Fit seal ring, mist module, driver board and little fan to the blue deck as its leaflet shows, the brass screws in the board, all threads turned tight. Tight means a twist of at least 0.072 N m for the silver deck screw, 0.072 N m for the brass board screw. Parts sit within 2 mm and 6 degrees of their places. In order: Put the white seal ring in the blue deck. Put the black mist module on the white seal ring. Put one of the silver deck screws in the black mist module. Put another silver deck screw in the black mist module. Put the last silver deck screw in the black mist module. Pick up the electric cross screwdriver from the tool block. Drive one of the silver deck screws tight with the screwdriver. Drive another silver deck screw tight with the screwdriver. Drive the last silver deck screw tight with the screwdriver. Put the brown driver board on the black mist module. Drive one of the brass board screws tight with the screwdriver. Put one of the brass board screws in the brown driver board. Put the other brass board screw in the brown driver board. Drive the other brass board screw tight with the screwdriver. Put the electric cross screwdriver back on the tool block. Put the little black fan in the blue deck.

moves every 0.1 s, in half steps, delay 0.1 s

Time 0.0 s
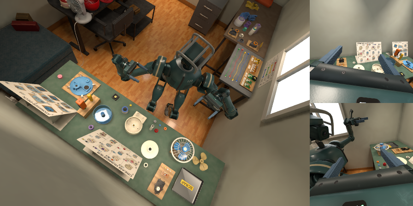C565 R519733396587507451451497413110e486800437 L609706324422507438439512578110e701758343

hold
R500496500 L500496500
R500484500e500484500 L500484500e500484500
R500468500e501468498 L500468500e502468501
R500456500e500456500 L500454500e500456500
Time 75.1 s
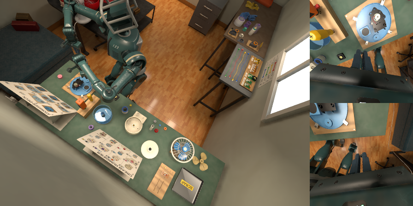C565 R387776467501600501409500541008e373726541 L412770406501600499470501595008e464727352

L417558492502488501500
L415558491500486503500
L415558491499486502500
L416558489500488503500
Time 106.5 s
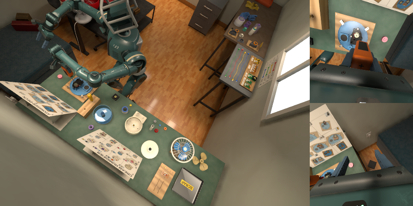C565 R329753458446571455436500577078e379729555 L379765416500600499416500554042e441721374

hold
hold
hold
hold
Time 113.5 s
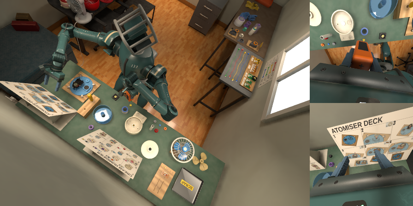C565 R370753366466571438412500548078e381729478 L500743360500600498439501579042e557709320

B502540550
B502540550
B502540550
B502541551
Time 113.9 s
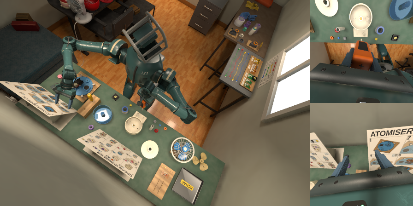C565 R396753335476571434406500535078e389729447 L525743348500600498427501569042e587709317

B503541551
B503541551
B502541552
B502541551
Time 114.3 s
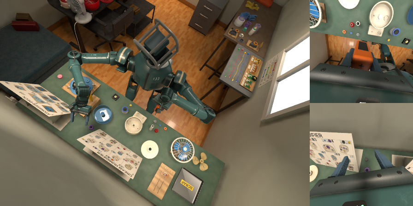C565 R426753307486571431402500520078e403729418 L552743340501600498418501557042e618709319

B502540551
B503539549
B503538548
B503537546
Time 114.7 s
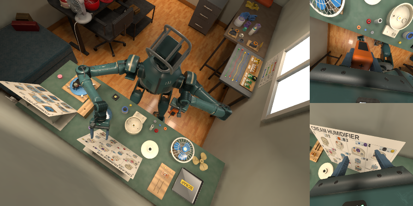C565 R460753285497571430400500505078e421729390 L580743336501600499410501544042e648709326

B502537546
B502535544
B502533542
B502532540
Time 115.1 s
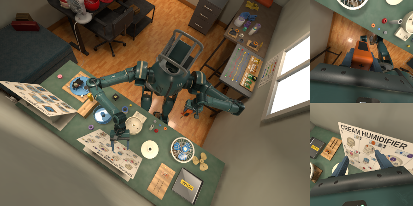C565 R493753270506571430400500492078e440729369 L605743336501600499405501532042e674709335

B502531538
B502529535
B502526533
B502524530
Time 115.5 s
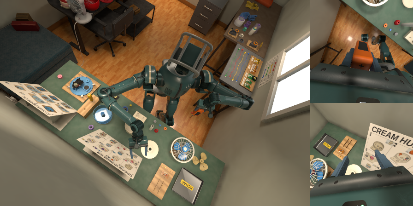C565 R522753261514571431402500481078e458729352 L625743339501600499402501521042e695709346

B502522528
B502520525
B502518523
B501515519
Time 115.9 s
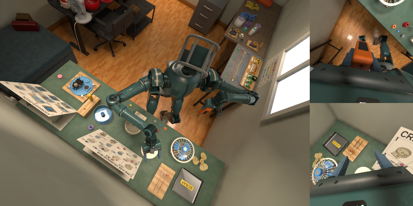C565 R543753256519571432404500473078e473729342 L640743342501600499401501513042e709709355

B501513516
B501511513
B501508510
B501505507
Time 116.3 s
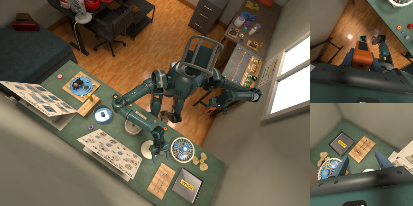C565 R555753254522571433405500468078e482729336 L648743345501600499400501509042e717709361

hold
hold
hold
hold
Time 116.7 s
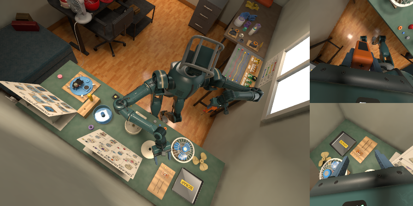C565 R557753253523571433405500468078e484729335 L649743345501600499400501508042e719709363

hold
R510522488502508501500
R520546472504516501500
R527564463506526502500
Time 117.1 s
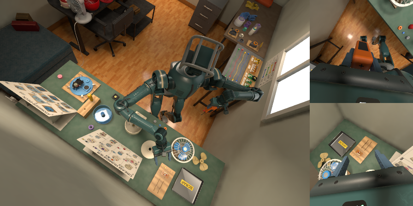C565 R558756252520571433404500471078e485730333 L649743345501600499400501508042e719709363

R529566461509532502500
R526564464509536502500
R524560468509538502500
R522556469507538501500
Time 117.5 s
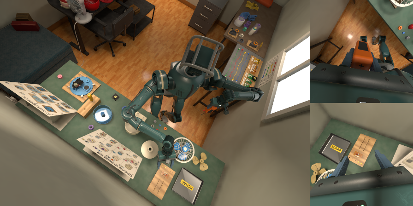C565 R564770244503576435400500495078e497733322 L649743345501600499400501508042e719709363

R521554471508536499500
R520554472508536499500
R521556474508538499500
R524560473508538499500e579516472
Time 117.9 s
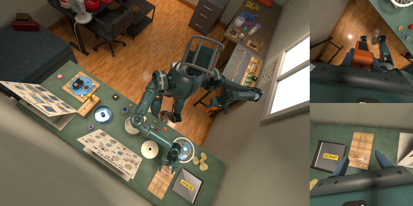C565 R569782238487580441402500522078e511738314 L649743345501600499400501508042e719709363

R523564472508536499500
R521572474508534496500
R520578478507530495500
R514570486504522498500
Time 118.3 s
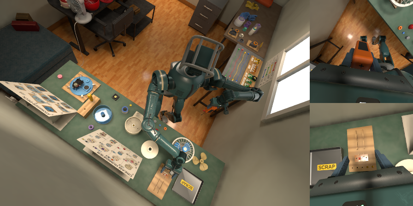C565 R574796232474584452412499547078e529742309 L649743345501600499400501508042e719709363

R506554492
R501528498500502500500
R500508500
R500500500498500499500
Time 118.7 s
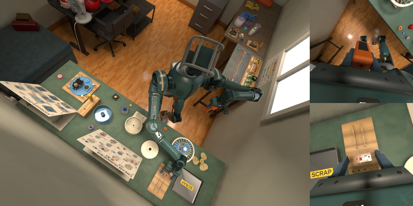C565 R575806231470584455416499554078e538748308 L649743345501600499400501508042e719709363

hold
hold
hold
hold
R500516500
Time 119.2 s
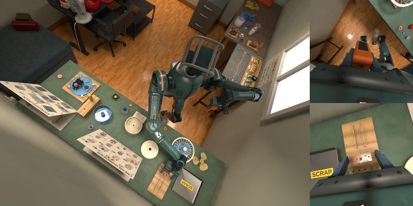C565 R575806231471584455416499554078e538748308 L649743345501600499400501508042e719709363

R500532500500502500500
R500538500
R500532500
R500528500
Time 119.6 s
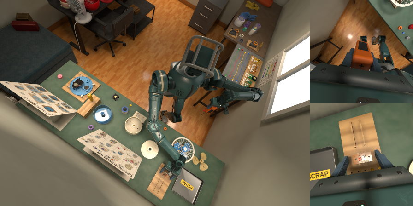C565 R575812230470584455416499554078e540750309 L649743345501600499400501508042e719709363

R500520500
R500512500
R500504500
hold
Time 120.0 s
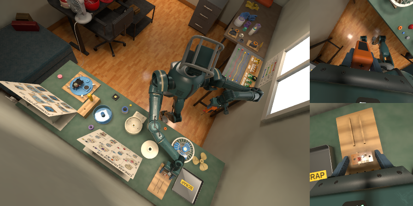C565 R575816231470584455416499554078e541752309 L649743345501600499400501508042e719709363

R500500500497500500460
R500500500497500500460
R499500502500500500460
R500498500500500500460
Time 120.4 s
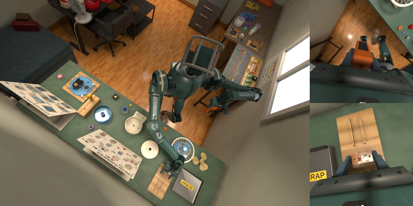C565 R575816231470584454416500554062e541753309 L649743345501600499400501508042e719709363

R500498500500500500490
R500500500500500500490
R500500500500500500490
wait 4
R500482500
R496464502
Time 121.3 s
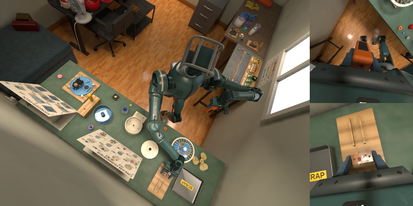C565 R575815231470584454416500554061e541752309 L649743345501600499400501508042e719709363

R478454511
R457454522501502498500
R438452535
R432448546502504501500
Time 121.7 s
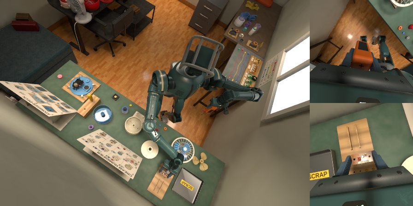C565 R569806234470584454416500555061e532749309 L649743345501600499400501508042e719709363

R432444553502504501500
R434442557502504501500
R438442555500504500500
R443446552
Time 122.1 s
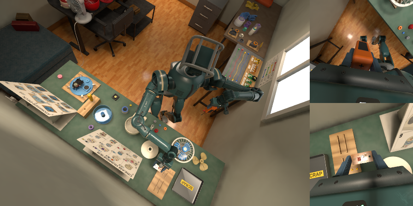C565 R555794245469584455418500557061e513743314 L649743345501600499400501508042e719709363

R455456540503502500500
R467470528503502500500
R482486513
hold
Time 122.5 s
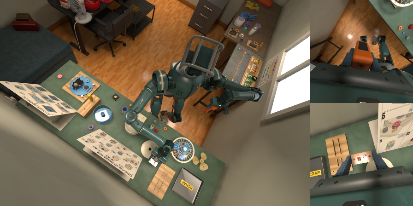C565 R546785252469584456418500558061e501739320 L649743345501600499400501508042e719709363

R500498500
hold
hold
hold
B497498497
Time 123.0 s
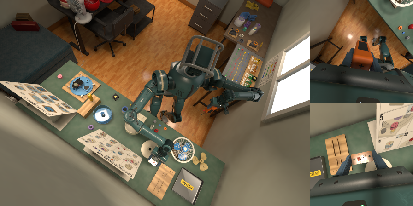C565 R545785252469584456418500558061e500739320 L649743345501600499400501508042e719709363

B490494487
B479487473
B468481459
B458476448
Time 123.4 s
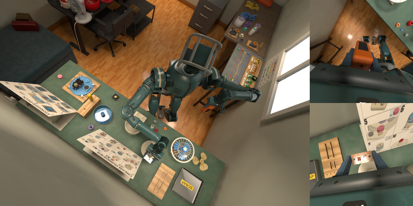C565 R533785260466584458422499562061e494739328 L642743347501600499401501513042e714709362

B450473439
B445470433
B443469429
B444469429
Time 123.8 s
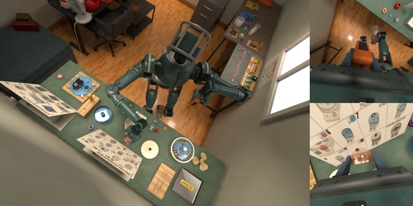C565 R493785295459584465434500575061e468739365 L615743360501600499405501531042e691709361

B447471433
B452474441
B459478449
B469483461
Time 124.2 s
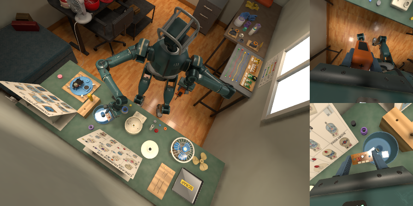C565 R458785338453584473450500586061e447739413 L591743378501600498413502549042e665709364

B481489475
B492495489
hold
hold
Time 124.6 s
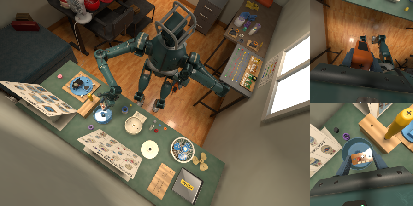C565 R449785353452584476455500589061e442739434 L584743385501600498416502554042e654709367

hold
hold
R498486522500498500500
R495472542500494500500
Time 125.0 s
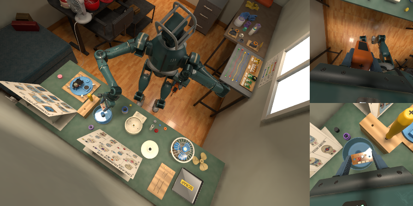C565 R449785353452584476455499589061e442739433 L584743385501600498416501554042e654709367

R484470567500490500500
R474478584500488500500
R463490591500484500500
R454498592500482500500
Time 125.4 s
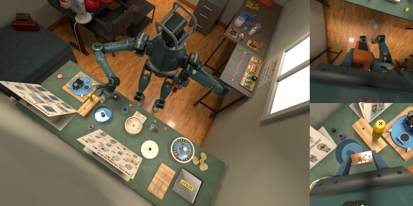C565 R445779368453584472448500586061e436737448 L584743385501600499416501554042e654709367

R445504587500480500500
R440510580500480500500
R434514575498480499500
R430514572498480499500
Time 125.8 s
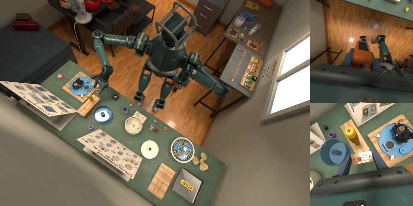C565 R433781386458584465436500577061e433734474 L584743385501600499416501554042e654709367

R425516568500478500500
R423518567500478500500
R421520563500482500500
R418520560499484502500e523492554
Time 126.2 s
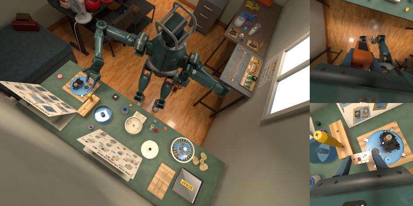C565 R417785400465584459425501566061e438730496 L584743385501600499416501554042e654709367

R416520556499484502500
R415520555499484502500
R420528551500488500500
R429532543500492500500
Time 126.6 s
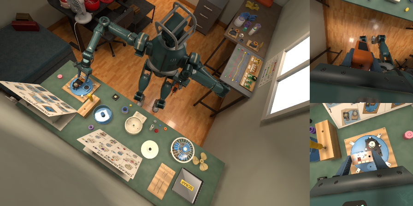C565 R399789412470584454418501557061e442728506 L584743385501600498416501554042e654709367

R454538525502494501500
R481538511
R496524502
hold
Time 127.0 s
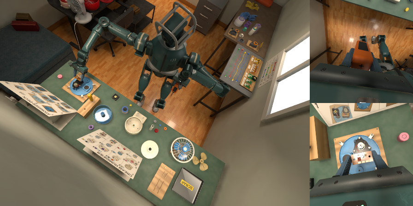C565 R391797416472584454416501554061e442728505 L584743385501600498416501554042e654709367

hold
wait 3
R501500498
hold
hold
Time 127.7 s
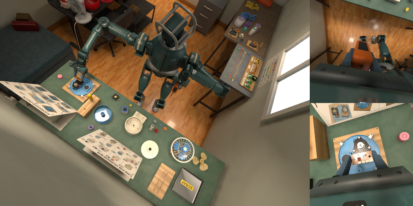C565 R391797416472584454416501554061e442728505 L584743385501600498416501554042e654709367

hold
R498512499
R497526497498498499500
R497528497
R497522500501500498500
